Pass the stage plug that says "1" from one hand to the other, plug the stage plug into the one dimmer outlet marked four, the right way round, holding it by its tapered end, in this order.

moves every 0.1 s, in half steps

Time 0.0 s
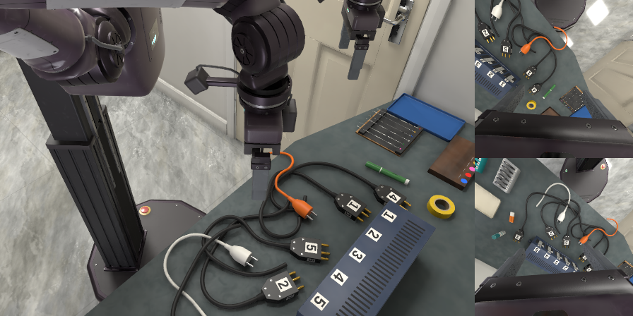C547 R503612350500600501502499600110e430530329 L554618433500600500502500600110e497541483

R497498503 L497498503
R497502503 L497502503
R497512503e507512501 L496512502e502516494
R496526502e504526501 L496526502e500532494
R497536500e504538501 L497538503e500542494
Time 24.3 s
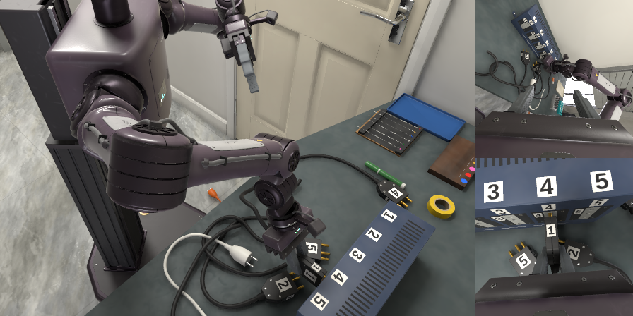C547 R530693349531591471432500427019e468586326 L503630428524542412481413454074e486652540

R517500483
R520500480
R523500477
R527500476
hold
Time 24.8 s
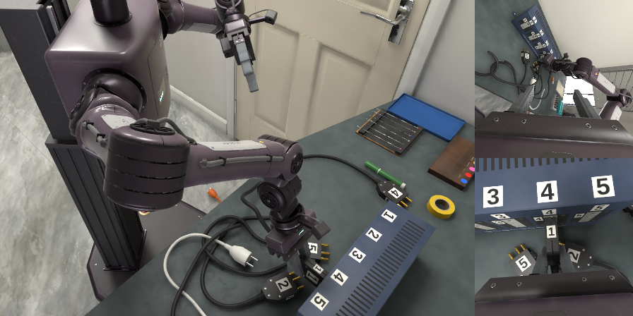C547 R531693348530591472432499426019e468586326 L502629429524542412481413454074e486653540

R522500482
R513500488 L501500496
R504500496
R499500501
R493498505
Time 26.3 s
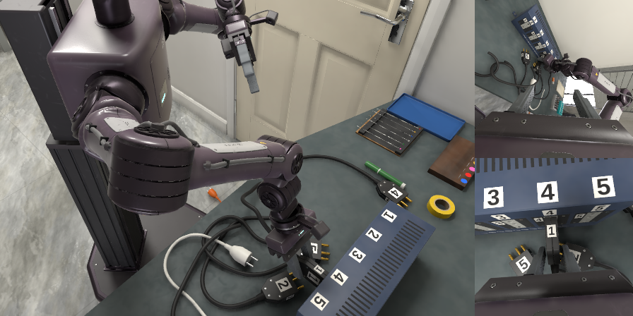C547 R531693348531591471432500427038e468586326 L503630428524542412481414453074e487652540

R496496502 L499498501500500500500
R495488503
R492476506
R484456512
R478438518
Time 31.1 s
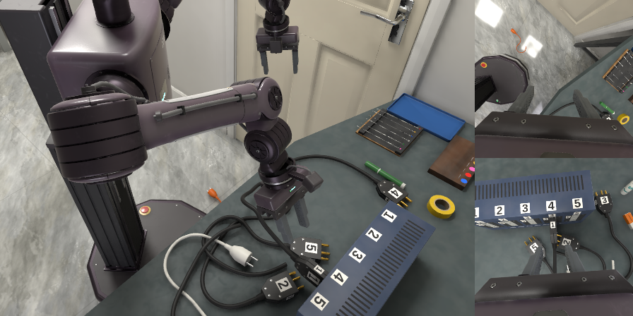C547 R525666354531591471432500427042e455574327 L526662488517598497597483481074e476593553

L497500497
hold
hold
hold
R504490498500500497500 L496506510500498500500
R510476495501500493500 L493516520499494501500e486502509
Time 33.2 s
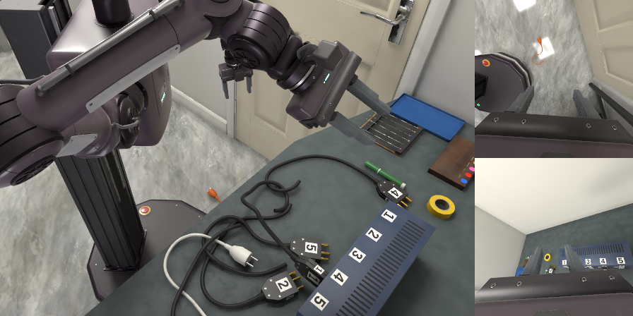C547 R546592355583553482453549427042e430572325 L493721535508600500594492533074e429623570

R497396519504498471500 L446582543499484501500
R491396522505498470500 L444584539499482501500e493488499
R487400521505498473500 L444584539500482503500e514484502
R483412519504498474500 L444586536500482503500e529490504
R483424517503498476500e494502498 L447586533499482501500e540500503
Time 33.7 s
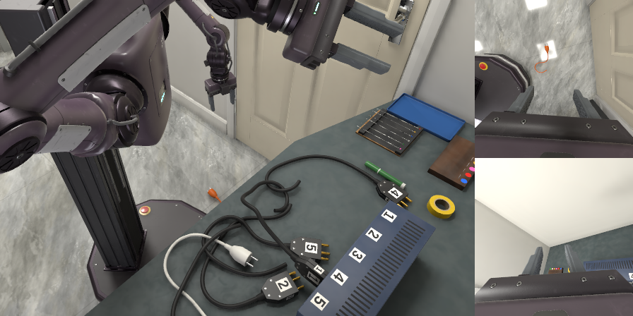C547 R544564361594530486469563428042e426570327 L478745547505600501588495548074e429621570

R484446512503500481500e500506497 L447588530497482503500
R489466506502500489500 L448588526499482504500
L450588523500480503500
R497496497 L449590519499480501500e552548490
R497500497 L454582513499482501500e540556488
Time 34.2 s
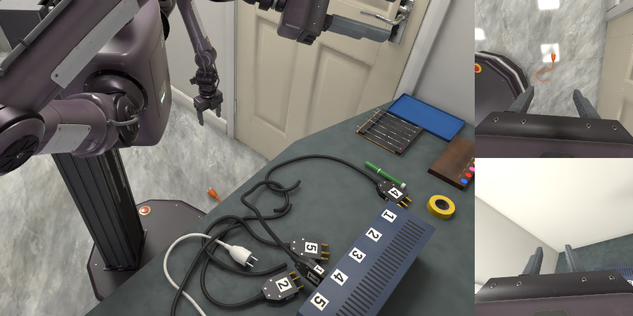C547 R542556363597521486475566429042e425571326 L465770554502600500578498563074e444629570

L458574508500482503500
L472552504500486503500
L485528502
L492512501500498500500
hold
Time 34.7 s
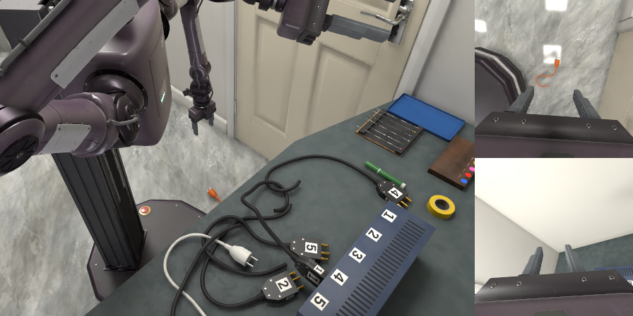C547 R542556363597521486475566429042e425571326 L458783556500600500571500570074e449639567

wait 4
R496500496 L501498499
hold
L500498500
hold
hold
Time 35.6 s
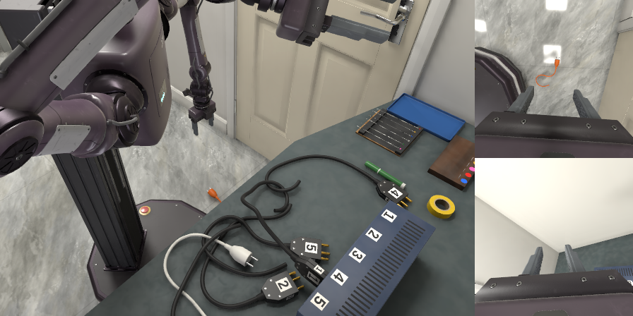C547 R542556363597521486475566429042e425571326 L458783555500600500571500570074e449639567

R497500497 L499500499
R497506497e501508499 L499506499e500508500
R497514497e503516500 L500514500e500516500
R499522499e501524501 L500520500e500522500
R499528499e500530500 L500528500e500530500
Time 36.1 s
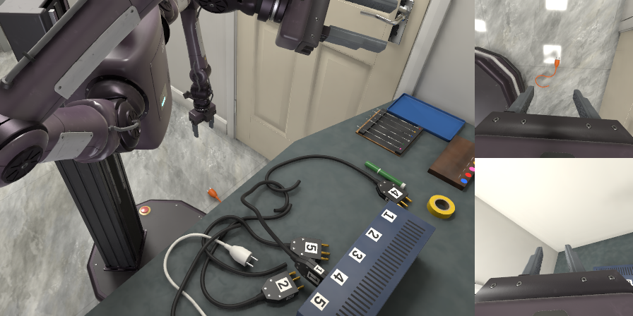C547 R542560363597521486475566429042e425575326 L458787556500600500571500570074e449642567

R497536497e500536500 L499536499e500538500
R497542497e500540500 L499542499e501542499
R497548497e500544497 L500548500e505548497
R497548497e501544496 L500548500e505548497
R499542499e501540499 L497540500e501542499
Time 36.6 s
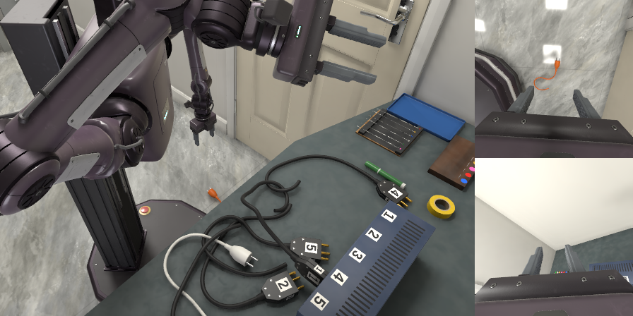C547 R542573362597521486475566429042e425586325 L458799556500600500571500570074e450654566

R497538500e501538501 L499536499e500538500
R496538499e501538501 L499538499e500540500
R497538497e500540500 L499540499e500542500
R499540499e500540500 L500540500e500542500
R499540499e501540501 L500538500e500540500
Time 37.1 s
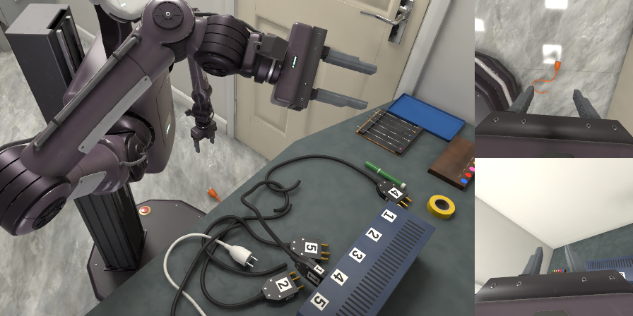C547 R542584362597521486475566429042e425597325 L458811556500600500571500570074e450665566

R499540499e500540500 L499538499e500540500
R496538499e500540500 L499538499e500540500
R496536499e500540500 L499536499e500538500
R497540497e500540500 L500538500e500540500
R499540499e500540500 L500540500e500542500
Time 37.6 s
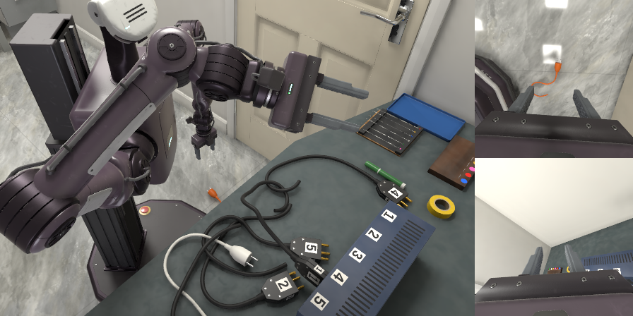C547 R542595362597521486475566429042e425608325 L458822556500600500571500570074e450676566

R499540499e503542500 L499542499e501544499
R499540499e501540501 L499540499e500540500
R497542497e500542500 L500540500e500542500
R497538497e500540500 L500538500e499540501
R497538497e500540500 L500538500e500540500
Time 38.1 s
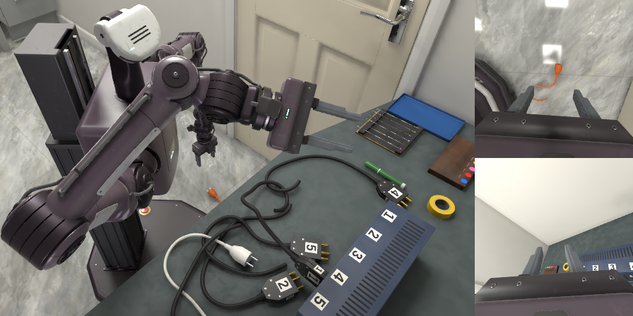C547 R542607362597521486475566429042e425620325 L458833555500600500571500570074e450688566

R497538500e500538500 L500538500e500538500
R497540500e500540500 L499538499e501540499
R499540499e500540500 L499540499e500540500
R497540497e500540500 L500540500e500542500
R497538497e500540500 L499538501e500538500
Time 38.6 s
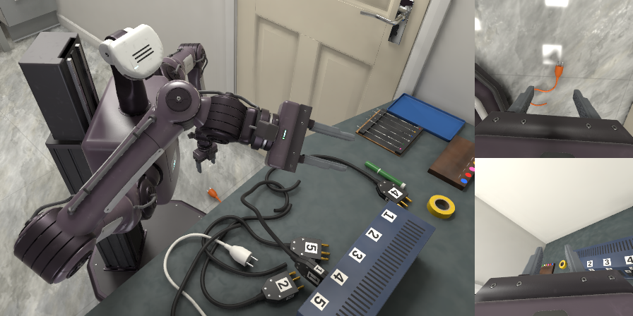C547 R542618362597521486475566429042e425631325 L458844556500600500571500570074e450699566

R499538499e503540500 L500538500e500540500
R499538499e503540500 L500538500e500540500
R499538499e500540500 L499536499e500538500
R497540497e500540500 L499538499e500540500
R497540497e500540500 L500538500e500540500
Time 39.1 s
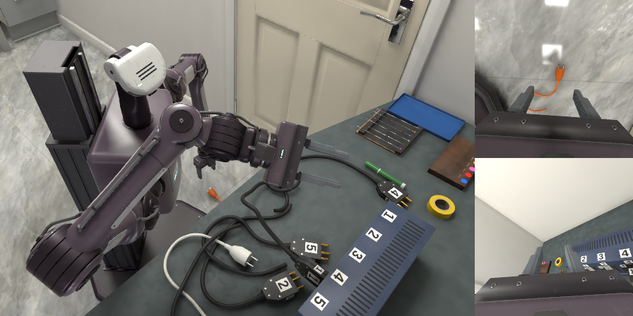C547 R542629362597521486475566429042e425642325 L458855555500600500571500570074e450710566

R499536499e500538503 L500536500e500538500
R497530500e500536506 L500532500e497534503
R497524500e502532504 L500524500e495528503
R499516499e501520501 L499516501e496518502
R497510497e500510500 L500508500e500510500
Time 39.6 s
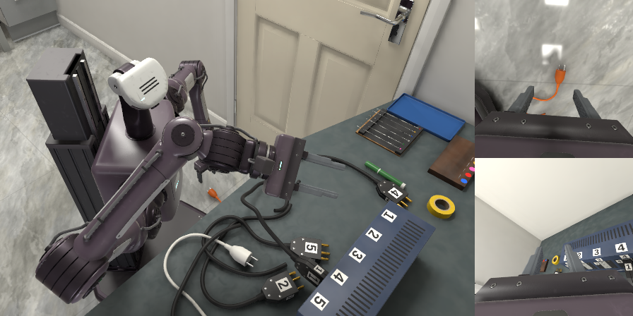C547 R542636362597521486475566429042e425651326 L458862556500600500571500570074e449718567

R497504497
hold
hold
hold
L500508500503500503492
L503516500506500505500
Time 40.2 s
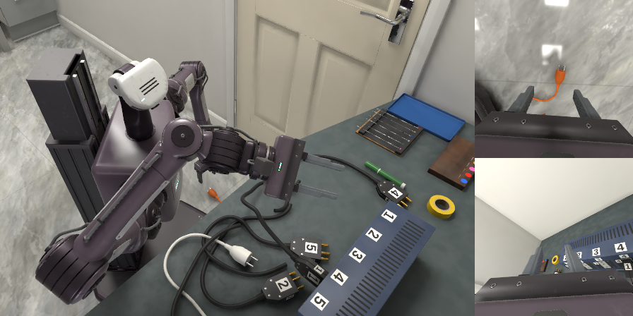C547 R541636362597521486475566429042e425651326 L458863555499600500571500570074e450719567

L509528502510502509500
L512540505515504513500
L514552502519506517500
L516558503522506520500
L516562503521506519500
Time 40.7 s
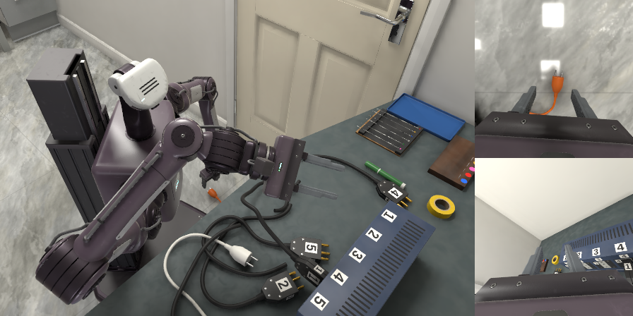C547 R542636362597521486475566429042e425651326 L462875556486598515574500567066e461733558

L512564505518506516500
L506566505512504511500
L501566508507502507500
L495560509
L493550507
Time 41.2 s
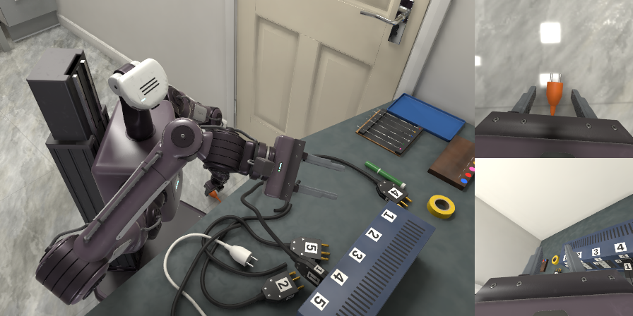C547 R542636362597521486475566429042e425651326 L463893558477594525576501565066e465754538

L495532509501500499500
L496516504
L499506501
hold
hold
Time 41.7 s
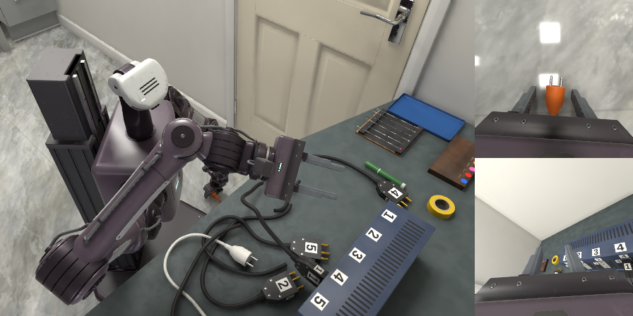C547 R542636362597521486475566429042e425651326 L462898559478594525576500565066e462760532

L500500500500500500460
L501500501500500500460
L500498500500500500460
hold
L500498500500500500460
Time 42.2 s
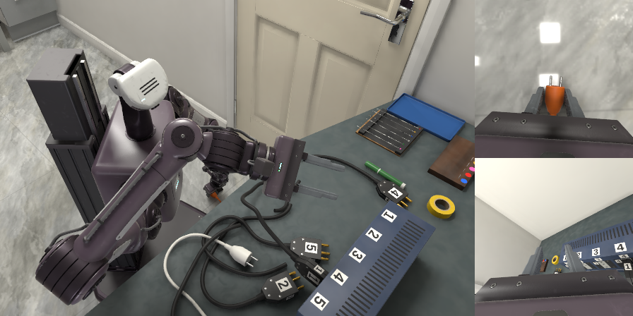C547 R542636362597521486475566429042e425651326 L462898559477594525576500565035e462760532

L500500500500500500462
hold
hold
hold
L499494501
L499486501
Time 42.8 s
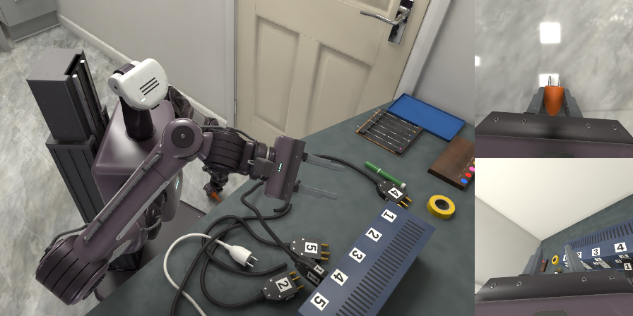C547 R542636362597521486475566429042e425651326 L462898559477594526576500565034e462759532

L504468501e518464540
L506450500e523444555
L508428499
L514414496500500500500
L521404495
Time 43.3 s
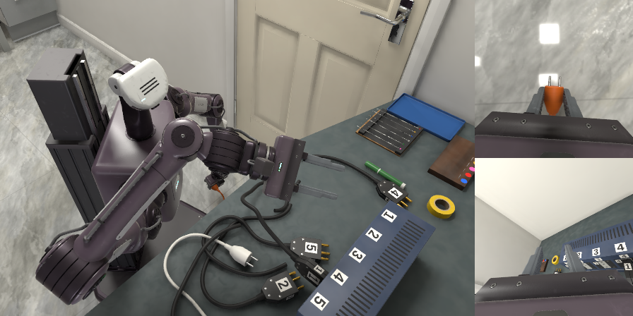C547 R542636362597521486475566429042e425651326 L465880559478594526576500565034e467743548

L522402496
L520410496e493428544
L515422498e492442533
L511444499
L507466498
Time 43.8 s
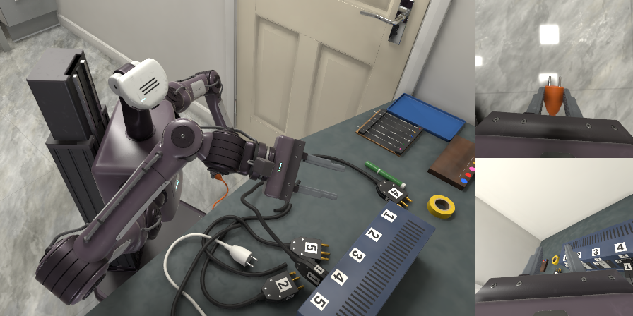C547 R542636362597521486475566429042e425651326 L469859558478594526576500565034e464725560

L503484500
hold
L500500500
hold
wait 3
R499498499 L500496500
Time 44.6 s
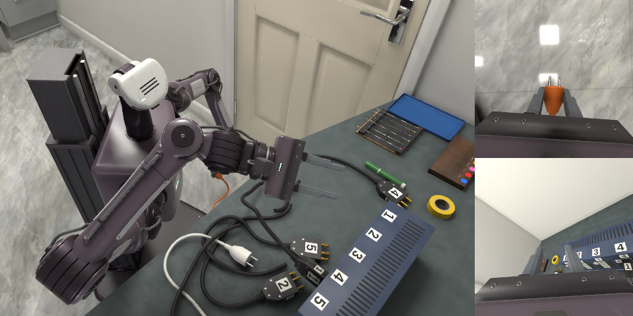C547 R542636362597521486475566429042e425651326 L469859558478594526576500565034e464724561

R499492499e500492500 L500490500e500492500
R497482500e500482500 L500482500e501484499
R497474500e501474499 L500476500e501476499
R499470499e501468499 L499468499e501470499
R499462499e501462499 L499460499e500462500
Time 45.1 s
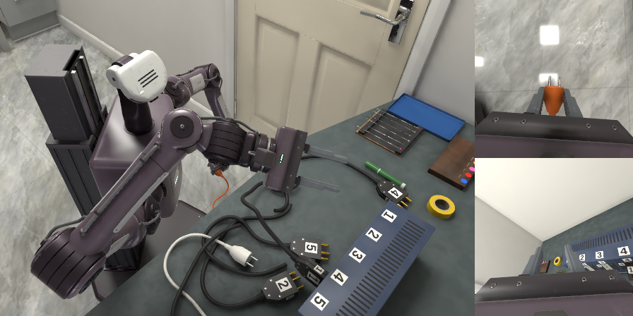C547 R542630362597521486475566429042e425646326 L469852558478594526576500565034e463719561

R497454497e501458501 L500452500e499456501
R497446497e500454506 L500446500e496452504
R497450500e500456506 L500450500e497454503
R497458500e501460501 L500458500e500460500
R499460499e500460500 L500460500e500462500
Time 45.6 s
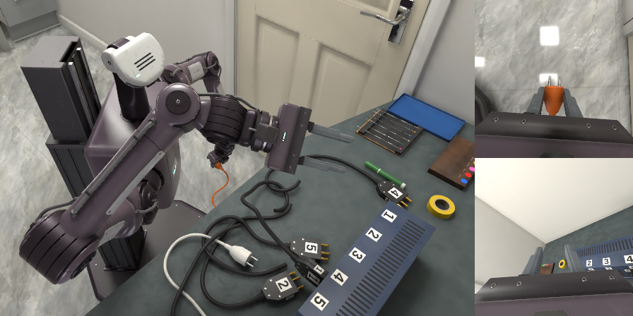C547 R542617362597521486475566429042e425634327 L469839558478594526576500565034e463706562

R499462499e501460499 L500462500e501464499
R496460499e501460499 L500460500e501462499
R497458497e500460500 L499458499e501458499
R499460499e500460500 L499458499e501460499
R499458499e501458501 L500458500e500460500
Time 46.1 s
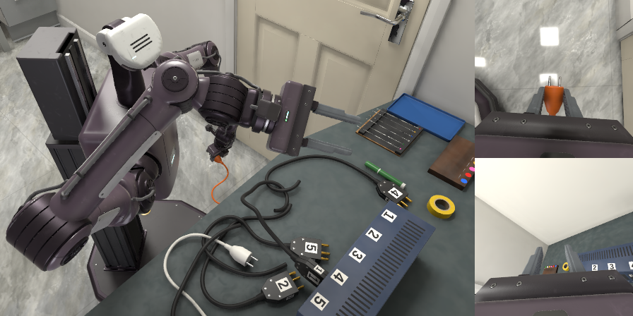C547 R542606362597521486475566429042e425623327 L469828558478594526576500565034e463695561

R499460499e503460500 L500458500e500460500
R497460500e501460499 L500460500e501462499
R496458499e500458500 L500458500e500460500
R497458497e500458500 L499458499e501460499
R499458499e501458501 L497456500e500458500
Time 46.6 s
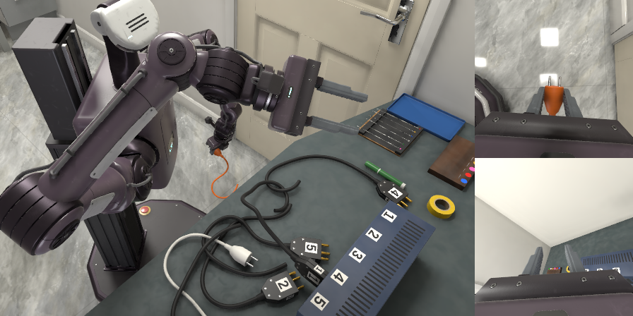C547 R542595362597521486475566429042e425612327 L469817558478594526576500565034e463684561

R499460499e503460500 L500458500e501460499
R499458499e501460501 L500458500e500460500
R496460499e500460500 L499460499e500462500
R496458499e500460500 L499458499e500460500
R497460497e501460499 L500460500e501462499
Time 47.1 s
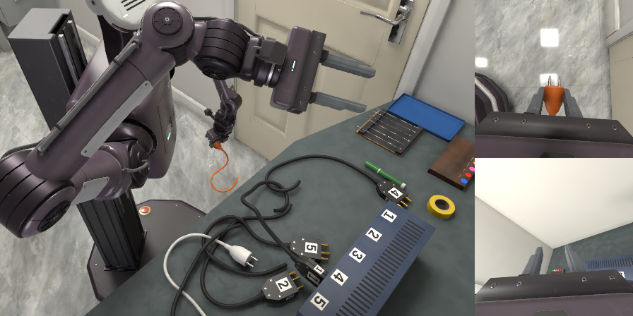C547 R542583362597521486475566429042e425601327 L469806558478594526576500565034e463673562

R499458499e503458500 L500458500e501460499
R499460499e503458500 L499458499e503458500
R499458499e500458500 L499458499e501458499
R496456499e500458500 L500456500e500458500
R496458499e500458500 L500456500e501460499
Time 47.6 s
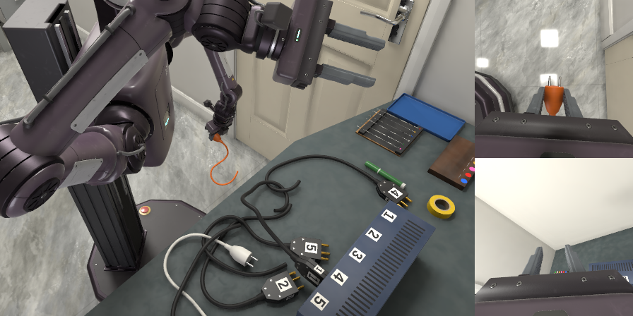C547 R542572362597521486475566429042e425589327 L469794558478594526576500565034e463661561

R497460497e501460499 L499458499e501460499
R499458499e503458500 L499458499e501460499
R499462499e501460499 L500462500e503462497
R496470499e501464496 L500470500e505468494
R496478499e501474496 L499476499e504476496
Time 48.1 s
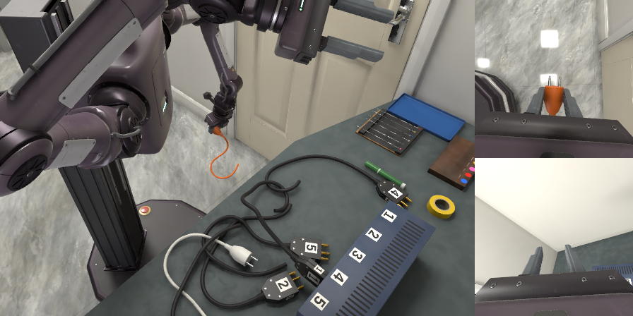C547 R542562363597521486475566429042e425578326 L470785558478594526576500565034e463651561

R497486497e501484499 L499484499e501486499
Le500494500
R499496499
hold
hold
hold
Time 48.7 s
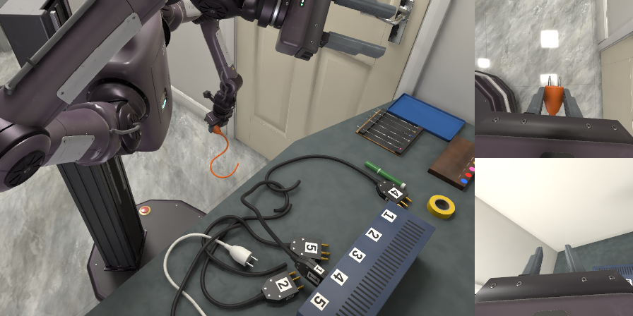C547 R542561362597521486475566429042e425576326 L469784558478594526576500565034e464649561

L504486498500502500500
L510474498500506500500
L521454497500514500500
L532436497500520500500
L539420495500524500500
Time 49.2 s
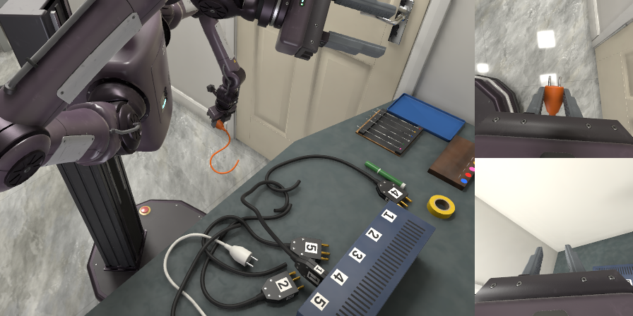C547 R542561362597521486475566429042e425576326 L474774557480594528582500557034e461643563

L546412493500528500500
L549410493500530500500
L549410490500532500500
L549412487500534500500
L547416486500536500500
